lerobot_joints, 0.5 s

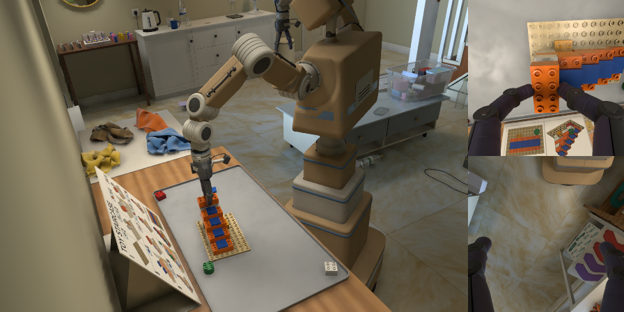R joints 151 21 -116 98 -84 53 67, 349 -213 352, 0 0 -100, 0 100 0, 126, tips 0 -74 146, 0 74 147. L joints 8 128 -60 100 -33 30 56, 143 662 120, 0 0 -100, -80 60 0, 25, tips 0 21 145, 0 -21 146. Torso joints 433. Base. Camera -530 1361 814, 54 -68 -50, -81 -58 -8
{"right_j1.pos": 151.4, "right_j2.pos": 20.9, "right_j3.pos": -116.4, "right_j4.pos": 97.8, "right_j5.pos": -83.6, "right_j6.pos": 53.1, "right_j7.pos": 66.7, "right_grip.pos": 100, "right_thumb_x.pos": 0.0, "right_thumb_y.pos": -74.4, "right_thumb_z.pos": 146.1, "right_index_x.pos": 0.0, "right_index_y.pos": 73.7, "right_index_z.pos": 146.7, "left_j1.pos": 8.0, "left_j2.pos": 128.5, "left_j3.pos": -60.1, "left_j4.pos": 100.3, "left_j5.pos": -33.1, "left_j6.pos": 29.8, "left_j7.pos": 55.9, "left_grip.pos": 20, "left_thumb_x.pos": 0.0, "left_thumb_y.pos": 20.7, "left_thumb_z.pos": 145.0, "left_index_x.pos": 0.0, "left_index_y.pos": -20.7, "left_index_z.pos": 145.8, "t1.pos": 433.0, "forward.pos": 0.0, "left.pos": 0.0, "turn_left.pos": 0.0}

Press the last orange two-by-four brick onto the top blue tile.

{"right_j1.pos": 151.4, "right_j2.pos": 20.8, "right_j3.pos": -116.4, "right_j4.pos": 97.8, "right_j5.pos": -83.6, "right_j6.pos": 53.1, "right_j7.pos": 66.7, "right_grip.pos": 100, "right_thumb_x.pos": 0.0, "right_thumb_y.pos": -74.4, "right_thumb_z.pos": 146.1, "right_index_x.pos": 0.0, "right_index_y.pos": 73.6, "right_index_z.pos": 146.8, "left_j1.pos": 7.1, "left_j2.pos": 128.1, "left_j3.pos": -61.2, "left_j4.pos": 100.5, "left_j5.pos": -31.1, "left_j6.pos": 29.0, "left_j7.pos": 56.3, "left_grip.pos": 8, "left_thumb_x.pos": 0.0, "left_thumb_y.pos": -5.7, "left_thumb_z.pos": 133.1, "left_index_x.pos": 0.0, "left_index_y.pos": 15.9, "left_index_z.pos": 126.1, "t1.pos": 433.0, "forward.pos": 0.2, "left.pos": -0.1, "turn_left.pos": 0.0}
